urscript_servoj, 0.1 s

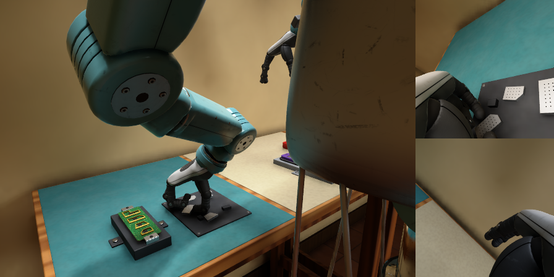R joints 25 27 -9 112 23 -92 18, 491 -285 266, 0 0 -100, 100 0 0, 96, tips 15 -12 123, 21 106 124, 4 106 125. L joints 42 13 -90 74 8 -84 118, 416 101 1, 0 0 -100, -79 -62 0, 12, tips 18 -28 106, 17 -66 108, 6 -43 74. Torso joints 471. Base. Camera -50 381 318, 78 -57 -26, -60 -80 -3
servoj([0.4294, 0.4702, -0.1564, 1.9629, 0.4064, -1.6126, 0.3058]) # right
rq_move(0) # right
set_thumb([0.015, -0.012, 0.123]) # right
set_index([0.021, 0.106, 0.124]) # right
set_middle([0.004, 0.106, 0.125]) # right
servoj([0.7262, 0.2206, -1.5780, 1.2923, 0.1450, -1.4586, 2.0626]) # left
rq_move(224) # left
set_thumb([0.018, -0.028, 0.106]) # left
set_index([0.017, -0.066, 0.108]) # left
set_middle([0.006, -0.043, 0.074]) # left
set_torso([0.471])
set_base([0.000, 0.000, 0.0000])

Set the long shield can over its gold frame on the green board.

servoj([0.7263, 0.2211, -1.5780, 1.2933, 0.1448, -1.4592, 2.0630]) # left
rq_move(242) # left
set_thumb([0.018, -0.033, 0.106]) # left
set_index([0.018, -0.061, 0.108]) # left
